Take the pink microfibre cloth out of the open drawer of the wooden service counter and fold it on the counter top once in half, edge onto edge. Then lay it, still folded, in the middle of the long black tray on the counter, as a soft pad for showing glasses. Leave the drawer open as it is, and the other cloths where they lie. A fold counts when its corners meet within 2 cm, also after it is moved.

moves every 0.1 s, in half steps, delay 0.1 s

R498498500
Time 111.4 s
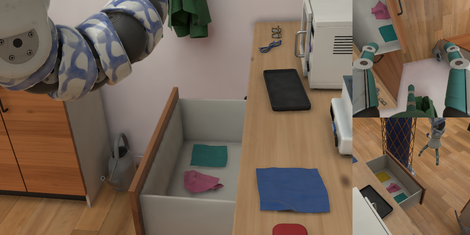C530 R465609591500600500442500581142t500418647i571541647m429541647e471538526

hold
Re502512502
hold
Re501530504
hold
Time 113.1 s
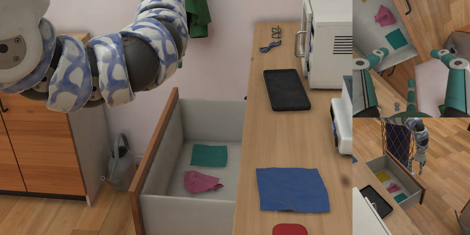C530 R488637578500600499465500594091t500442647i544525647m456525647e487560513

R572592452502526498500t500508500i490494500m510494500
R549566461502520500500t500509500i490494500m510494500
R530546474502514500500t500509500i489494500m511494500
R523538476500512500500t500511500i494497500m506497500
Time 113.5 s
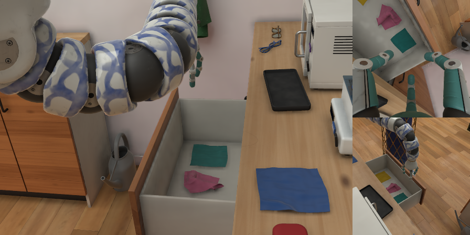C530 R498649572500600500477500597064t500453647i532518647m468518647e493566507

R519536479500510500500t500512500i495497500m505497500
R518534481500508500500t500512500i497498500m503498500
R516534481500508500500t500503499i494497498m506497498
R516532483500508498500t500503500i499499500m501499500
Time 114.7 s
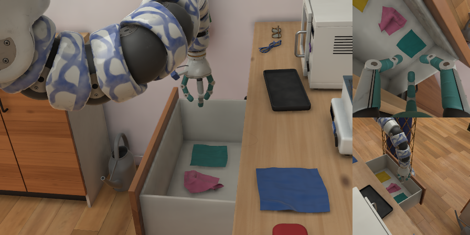C530 R505665563500600500491500600043t500470647i526515646m474515646e496561506

R508548463500514498500e481488514
R508556455500516498500
R509560449500518498500e487508505
R506566442500520500500
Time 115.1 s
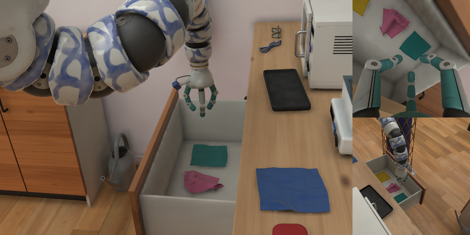C530 R506673557500600500498500600044t500470647i526515646m474515647e493560507

R502574433500522500500e491522502
R493578425500522500500e487530501
R489588416500524498500e481536504
R488586412500526498500e475534501
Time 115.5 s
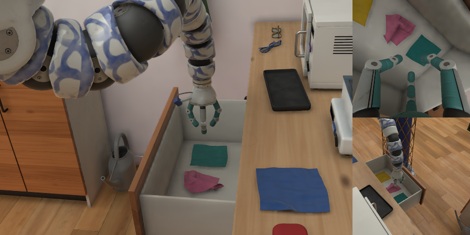C530 R507685547499600500510500600044t500470647i526515647m474515647e492563507

R489578418500522498500e477534501
R491558437500518498500
R494534460e494522499
R496516481500506498500e498512500
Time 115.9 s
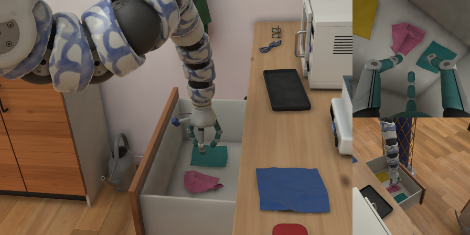C530 R506695536499600500520500598044t500470647i526515647m474515647e489567506

Re500508502
R497500495e499504504
Re501502504
Re501502504
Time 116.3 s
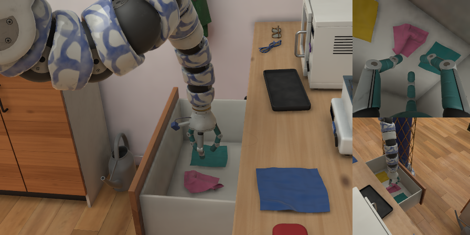C530 R505697535500600500521500598044t500470647i526515647m474515647e489568506

Re501502504
Re501502504
Re501502504
Re501502504
Re501502504
R498496500e501502504
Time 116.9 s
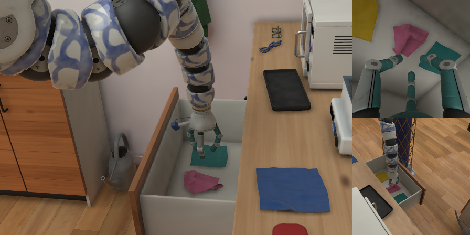C530 R505696535500600500521500598044t500470647i526515647m474515647e489568506

Re499502504
Re499502504
Re501502504
Re499502504
Re499502504
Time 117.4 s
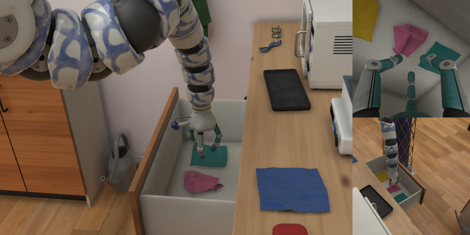C530 R505696535500600500521500598044t500470647i526515647m474515647e489568506

Re501504504
Re501504504
Re501504504
Re501504504
Re502502502
Re502502502
hold
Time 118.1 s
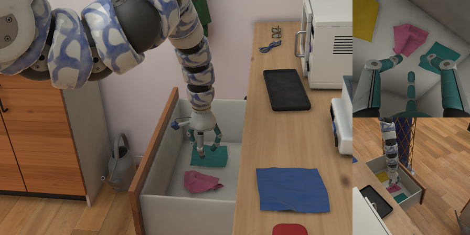C530 R505696535500600500521500598044t500470647i526515647m474515647e489568506

hold
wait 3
R496516499500502500500
R493534496500504500500
R486562491500508500500
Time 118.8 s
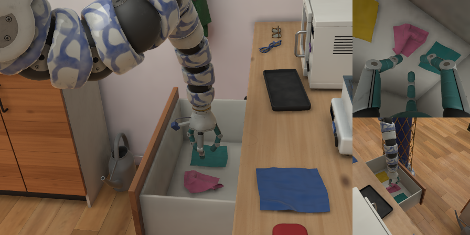C530 R505698535500600500522500598044t500470647i526515647m474515647e490569506

R484580488500510498500
R482582488500510498500
R484570490500508498500
R490544492500506500500
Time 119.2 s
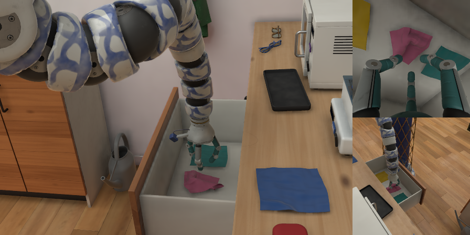C530 R503710534500600500527500596044t500470647i526515647m474515647e492579507

hold
hold
hold
hold
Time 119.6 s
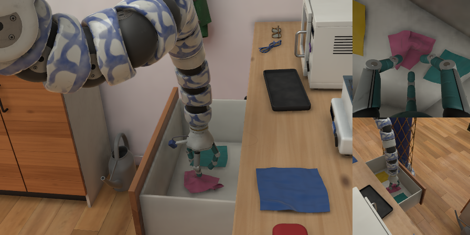C530 R502713533500600500528500596044t500470647i526515647m474515647e493581507

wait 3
R498498502
hold
hold
R498500502
hold
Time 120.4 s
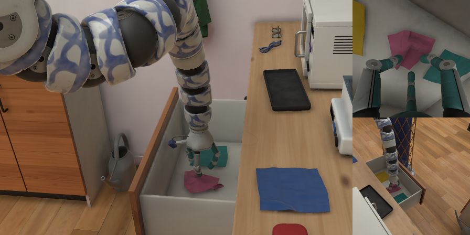C530 R502713533500600500528500596044t500470647i526515647m474515647e493581507

Re506502499
Re508502500
Re510500502
Re511500504
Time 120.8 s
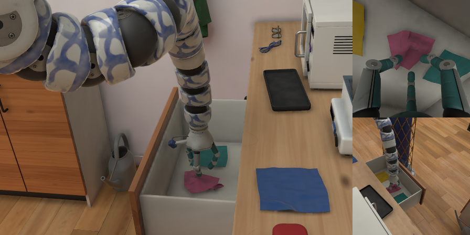C530 R502713533500600500528500596044t500470647i526515647m474515647e494581507

R498500500e511498506
Re510498508
Re510498508
R498500500e511498506
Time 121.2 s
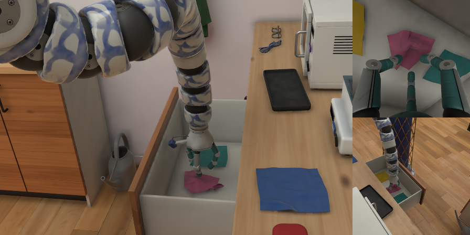C530 R502713533500600500528500596044t500470647i526515647m474515647e495581508

Re511498504
Re510500502
Re508504500
Re505504497
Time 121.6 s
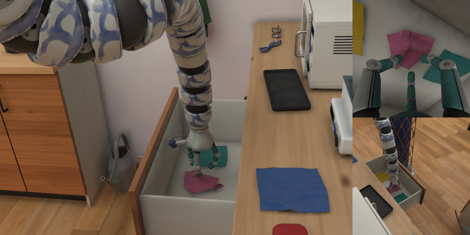C530 R502713533499600500528501596044t500470647i526515647m474515647e497581509

Re504502493
Re502506488
Re501508488
Re499506487
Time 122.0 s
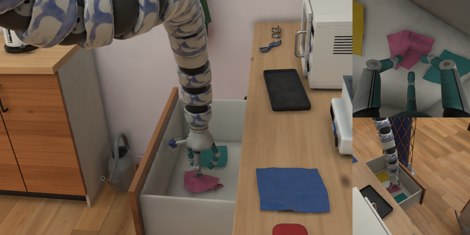C530 R502713533499600499528501596044t500470647i526515647m474515647e497581508

Re497504487
R498498500e495508485
Re492508482
Re492510478
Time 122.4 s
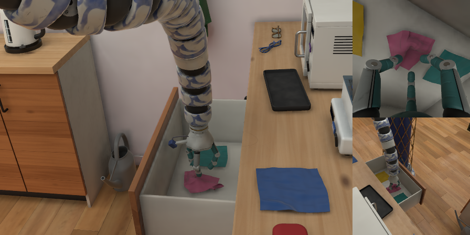C530 R502713533499600500528501596044t500470647i526515647m474515647e497582506

Re490510478
Re490512479
Re491506484
R500496500e492506488
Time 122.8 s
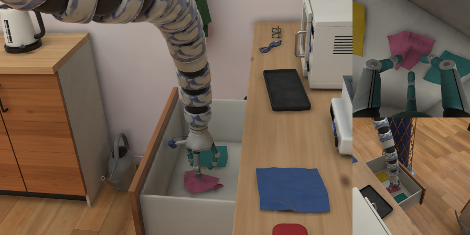C530 R502713533500600499528501596044t500470647i526515647m474515647e496584503

Re494504491
hold
hold
hold
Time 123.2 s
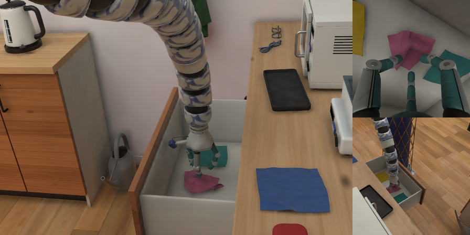C530 R502713533500600500528500596044t500470647i526515647m474515647e495584501

hold
R498508502
R496520501500502498500
R494536499500504498500
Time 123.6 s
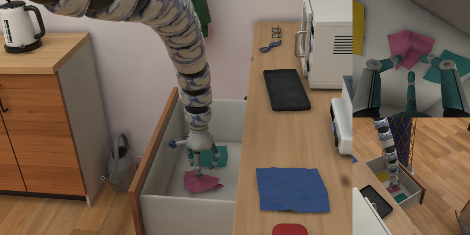C530 R502714533500600500528500596044t500470647i526515647m474515647e494585501

R494544499500506498500
R493546494
R491540494500504500500
R496524499
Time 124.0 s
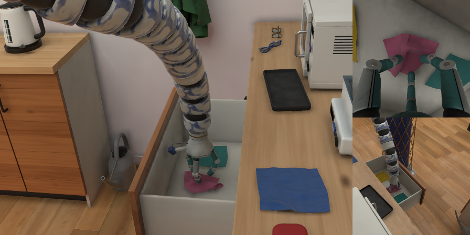C530 R502720533500600500531500595044t500470647i526515647m474515647e491595497

hold
hold
hold
hold
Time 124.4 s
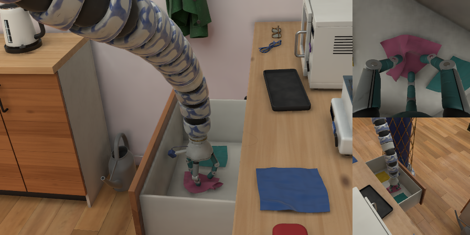C530 R501722533500600500531500595044t500470647i526515647m474515647e489598495

hold
R498500500
R498502500
R498504500
R498504500
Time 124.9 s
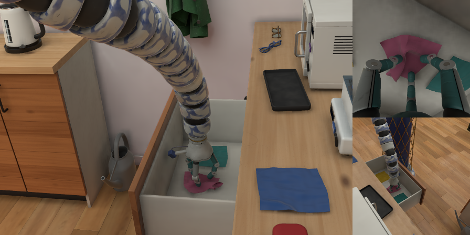C530 R501723533500600500531500595044t500470647i526515647m474515647e489599495

hold
hold
hold
hold
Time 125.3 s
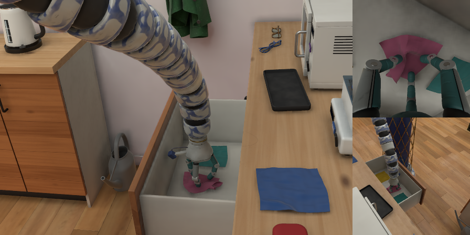C530 R501723533500600500531500595044t500470647i526515647m474515647e488600494

R498502500
R498504500
R498506500
hold
